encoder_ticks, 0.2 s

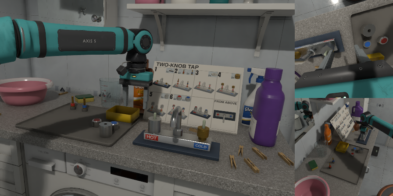R joints 25 5 85 0 90 -30, 645 -270 141, 0 0 -100, -8 100 0, 65. Camera -70 -622 381, 89 38 -26, 40 -91 4
2332,2099,3017,2052,3073,1709,65

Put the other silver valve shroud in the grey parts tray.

2375,2145,2957,2048,3087,1667,65
